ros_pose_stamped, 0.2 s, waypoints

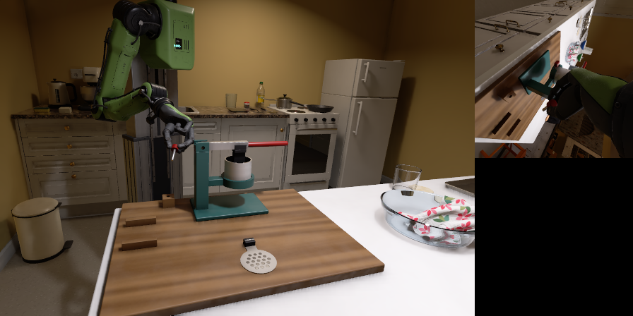R 440 -256 181, 60 -63 -49, 63 75 -21, 12, tips 15 32 124, 24 59 125, 6 59 125, -10 43 56. Base. Camera 1072 -691 383, -64 71 -29, 73 68 4
pose: {position: {x: 0.4397, y: -0.2559, z: 0.1807}, orientation: {x: 0.243, y: 0.827, z: -0.255, w: 0.438}}
gripper: {position: 0.0123}
thumb: {thumb_x: 0.0149, thumb_y: 0.0321, thumb_z: 0.1242}
index: {index_x: 0.0238, index_y: 0.0595, index_z: 0.1252}
middle: {middle_x: 0.0057, middle_y: 0.0594, middle_z: 0.1249}
ring: {ring_x: -0.0099, ring_y: 0.0429, ring_z: 0.0556}
base: {forward: 0.0000, left: 0.0000, turn_left: 0.000}

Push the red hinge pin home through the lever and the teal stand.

pose: {position: {x: 0.4510, y: -0.2387, z: 0.1907}, orientation: {x: 0.122, y: 0.799, z: -0.308, w: 0.503}}
gripper: {position: 0.0000}
thumb: {thumb_x: 0.0159, thumb_y: 0.0403, thumb_z: 0.1219}
index: {index_x: 0.0229, index_y: 0.0549, index_z: 0.1236}
middle: {middle_x: 0.0056, middle_y: 0.0554, middle_z: 0.1231}
ring: {ring_x: -0.0099, ring_y: 0.0427, ring_z: 0.0558}
base: {forward: 0.0004, left: 0.0000, turn_left: 0.000}
